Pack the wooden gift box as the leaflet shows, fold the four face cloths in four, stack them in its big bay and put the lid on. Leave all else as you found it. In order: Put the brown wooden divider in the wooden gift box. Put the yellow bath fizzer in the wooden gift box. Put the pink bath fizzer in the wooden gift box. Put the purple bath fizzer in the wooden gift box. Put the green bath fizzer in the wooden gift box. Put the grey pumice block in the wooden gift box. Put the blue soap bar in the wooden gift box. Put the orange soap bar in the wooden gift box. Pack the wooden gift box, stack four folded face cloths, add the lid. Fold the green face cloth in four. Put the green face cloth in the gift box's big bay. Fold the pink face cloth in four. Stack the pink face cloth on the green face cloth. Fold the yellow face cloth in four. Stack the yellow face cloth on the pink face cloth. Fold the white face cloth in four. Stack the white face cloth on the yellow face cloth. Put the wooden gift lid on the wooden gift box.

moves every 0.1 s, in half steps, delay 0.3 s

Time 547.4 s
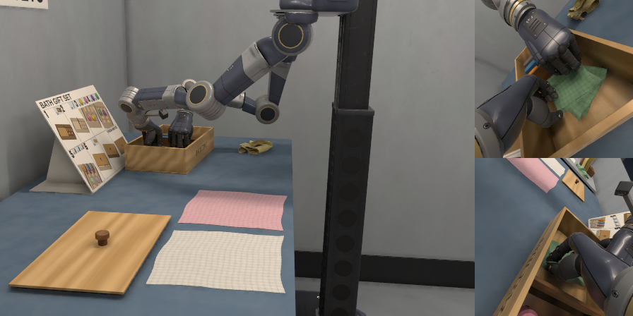C515 R456612677500600500483500401000t515537624i522551626m506552626r487547622l472549609e530578714 L429612668498600504468504405028t515475624i521432626m504432625r487431622l473429609e480554599

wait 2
L502504499
L500506498
L499510498
L499512498
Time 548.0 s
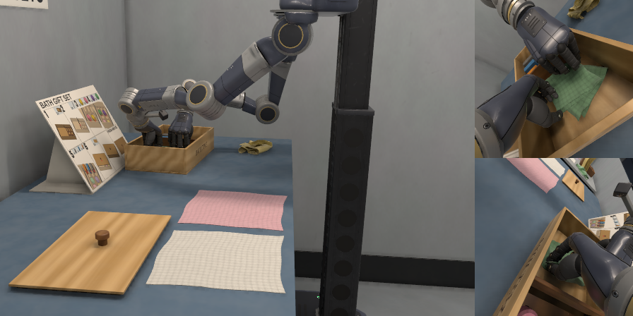C515 R456612677500600500483500401000t515537624i522551626m506551626r487547622l472549609e530578714 L429613668498600504468504405028t515475624i521432626m504432625r487431622l473429609e480554599

L499512498
L500508500
L500508500
L500508498
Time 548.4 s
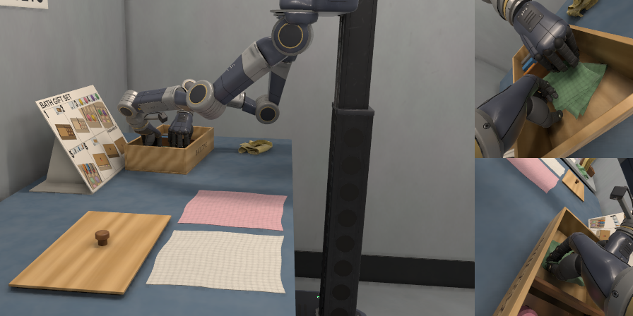C515 R456612677500600500483500401000t515537624i522551626m506552626r487547622l472549609e530578714 L428615667498600504468503405028t515475624i521432626m504432625r487431622l473429609e480554600

L502506499
L502506499
hold
hold
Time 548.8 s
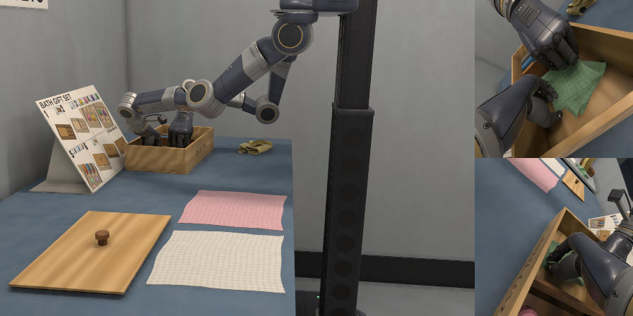C515 R456612677500600500483500401000t515537624i522551626m506551626r487547622l472549609e530578714 L428616668498600505468504405028t515475624i521432625m504432625r487431622l473429609e480554601

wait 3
L502506500t500495500i500505500m500505500r500506500l500505500
hold
L502506500t500495500i500505500m500505500r500506500l500505500
L502506500t500496500i500506500m500505500r500506500l500505500
Lt500496500i500506500m500505500r500506500l500505500
L502506499t500496500i500506500m500505500r500506500l500506500
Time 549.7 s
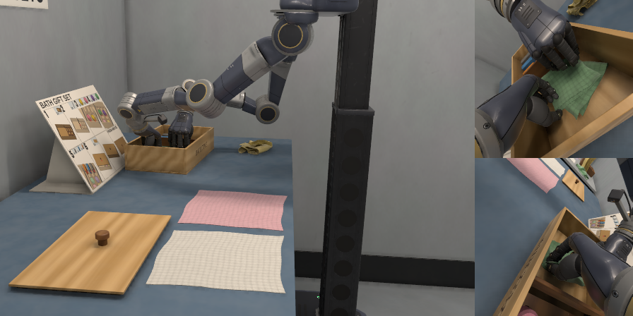C515 R456612677500600500483500401000t515537624i522551626m506551626r487547622l472549609e530578714 L428616668498600505468504405021t515471624i521435626m504435625r487435622l473433610e480554601

L502506500t500496500i500507500m500505500r500506500l500506500
Lt500496500i500507499m500505500r500506500l500506500
Lt500496500i500508499m500505500r500506500l500506500
L503508497t500495500i500507499m500505500r500506500l500506500
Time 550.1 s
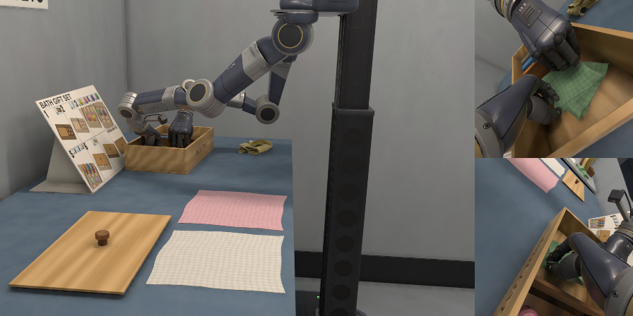C515 R456612677500600500483500401000t515537624i522551626m506551626r487547622l472549609e530578714 L428616669498600505468504405011t515467624i521440626m504441625r487442622l473439610e480553602

Lt500495500i499506499m500505500r500505499l500506500
Lt500494500m500506500l500505499
Lt500493500i499502499m500505500
Lt500493499r500501500
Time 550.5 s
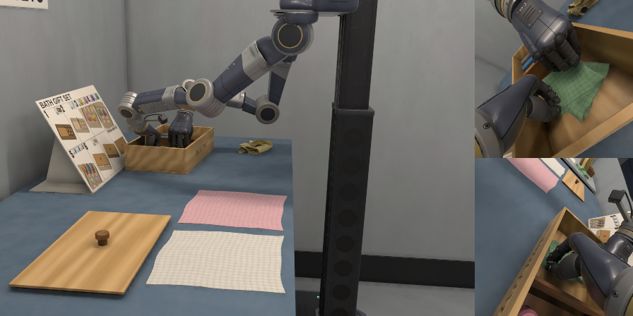C515 R456612677500600500483500401000t515537624i522551626m506551626r487547622l472549609e530578714 L428616669498600505468504405001t515463625i522446626m504447626r487450622l473446610e480553602

Li500503499
Lt501485494i499510497m501505497
Lt503473487i499517493m501508495
Lt504466480i498521490m501511493
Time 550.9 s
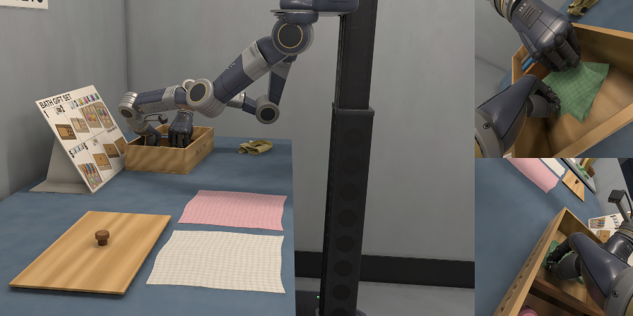C515 R456612677500600500483500401000t515537624i522551626m506551626r487547622l472549609e530578714 L428616669498600505468504405000t515459626i521447626m504452626r487453621l473451609e480553602

Lt504468482
Lt504474484i494517492m501509495
Li496518491
hold
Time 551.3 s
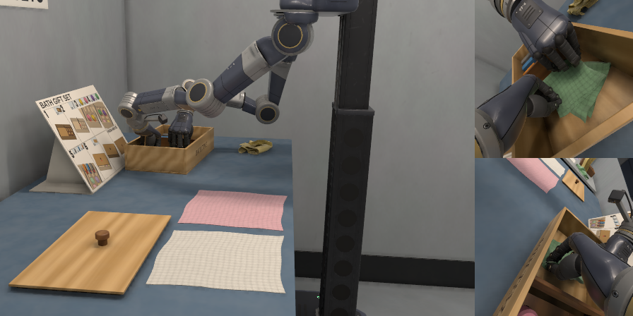C515 R456612677500600500483500401000t515537624i522551626m506551626r487547622l472549609e530578714 L428616669498600505468504405000t515450622i525451625m504454625r487453621l473451609e480553602

Lt505476486
hold
hold
L501502496498498501500
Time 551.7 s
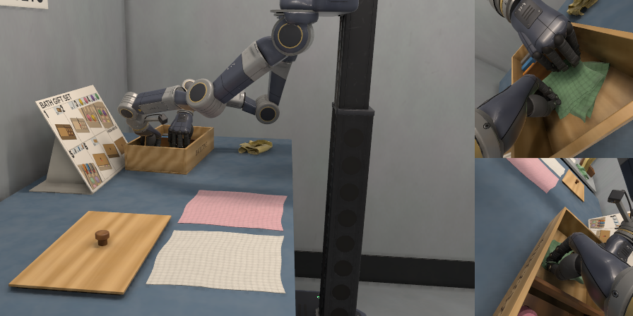C515 R456612677500600500483500401000t515537624i522551626m506551626r487548622l472549609e530578714 L428616669498600505468504405000t514447621i522450625m504454625r487453621l473451609e480553602

L503500495495496503500
L503496495495492503500
L503492495496492501500
L505490495496492501500
L505490495495492503500
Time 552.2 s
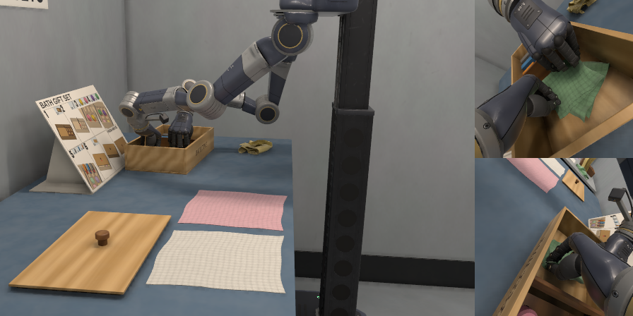C515 R456612677500600500483500401000t515537624i522551626m506551626r487548622l472549609e530578714 L428616668497600502470501405000t514447621i521450625m504454625r487453621l473451609e481554601

L503492497495492503500
L503494497
L502498499498498500500
hold
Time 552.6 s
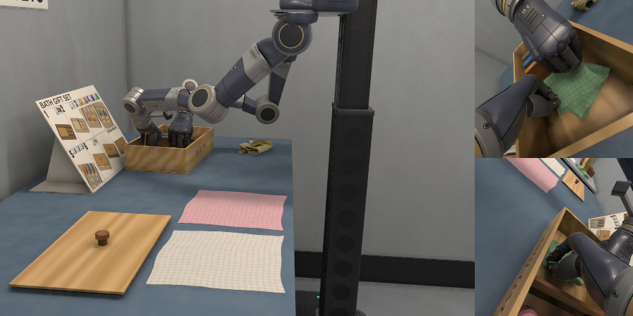C515 R456612677500600500483500401000t515537624i522551626m506552626r487547622l472549609e530578714 L429614667495600499476498403000t514447621i521450625m504454625r487453621l473451609e482557598

Lt502507503i499501500m500497500r500496500l500496500
Lt501509502i501500500m500496500
Lt500509502i501500500m500496501
Lt499508501
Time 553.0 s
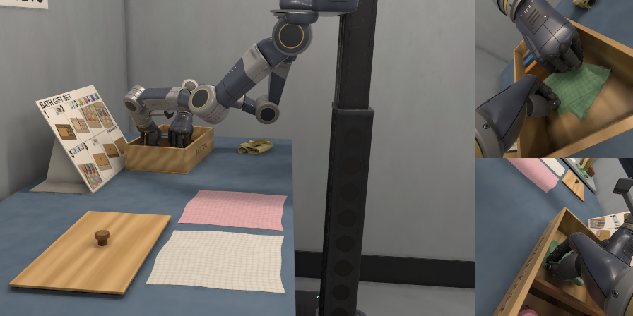C515 R456612677500600500483500401000t515537624i522551626m506552626r487547622l472549609e530578714 L429613667496600497478496402000t514447621i521450625m504453625r487453621l473451609e482557597

Lm499497502
Lt498506500i500499500
Li501500500
Lt498505500
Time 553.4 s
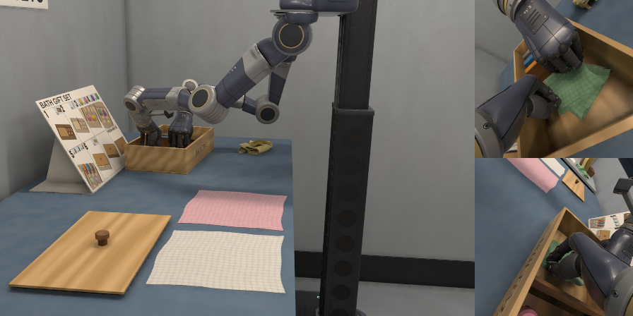C515 R456612677500600500483500401000t515537624i522551626m506552626r487547622l472549609e530578714 L429613667496600497478496403000t514450621i523449626m504453624r487449621l473447609e482557597

L502500499502500500500t498506501i502497501m499495502r500499500l499499501
L501500496504500499500t497513502i502492502m498490503r500493501l499493501
L500500494506500500500t497521502i502484504m499482503r501492500l499489501
L500500494511502499500t497523502i501482503m499485502r500488500l500487500
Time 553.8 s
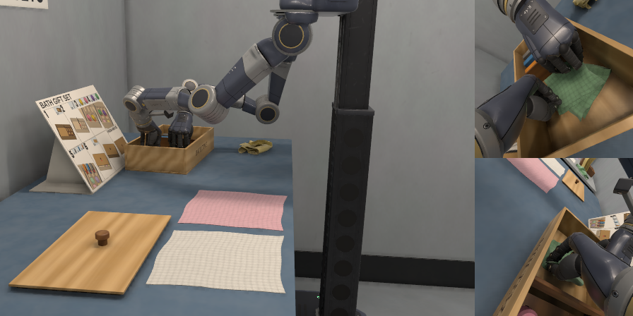C515 R456612677500600500483500401000t515537624i522551626m506552626r487547622l472549609e530578714 L429613667496600497478496403000t514452619i524451625m503454624r487449621l473447609e482557597

L500498494513502499500t500513501i499487501m500490500r500492500
L498500491513502499500i500492499m501494499r500492500l501494499
L498502493513502499500t502501501i499495499m501497499
L500504494509500498500t502499501i498497498
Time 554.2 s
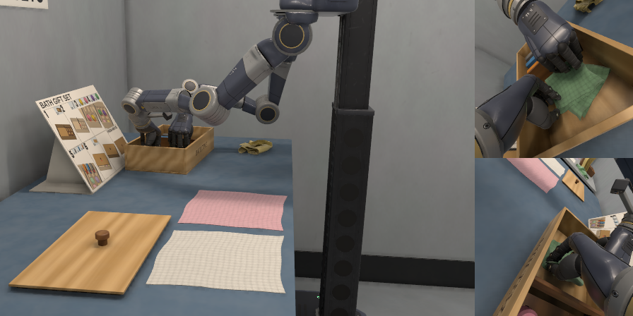C515 R456612677500600500483500401000t515537624i522551626m506552626r487547622l472549609e530578714 L429613666497600504477503403021t511472622i525436629m502437627r488439622l472435610e483558596

L501506496504500499500i498500498
L501508496t501499501m501500500
L500508498t501499501i499501499
L500510498
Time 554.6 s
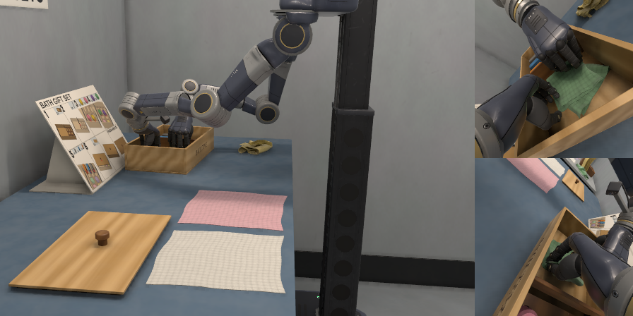C515 R456612677500600500483500401000t515537624i522551626m506552626r487547622l472549609e530578714 L428613665497599512477511403027t513475623i523432627m503433626r488433622l473431609e484559595

L500508500
L502508500i499501499m500500499
L502508500
L502506499t501499501
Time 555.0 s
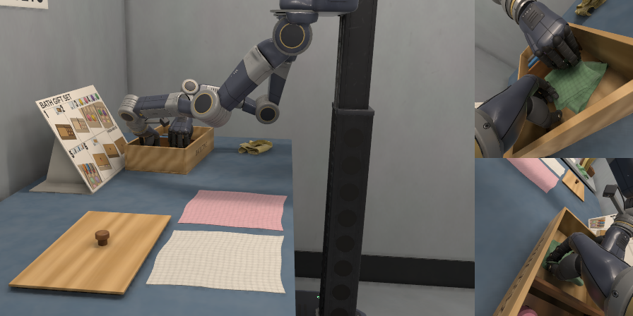C515 R456612677500600500483500401000t515537624i522551626m506552626r487547622l472549609e530578714 L428615665497599512476511403025t514474624i522433626m504433626r488433622l473431609e484559595

hold
L502504499
hold
hold
L502504500t501500500
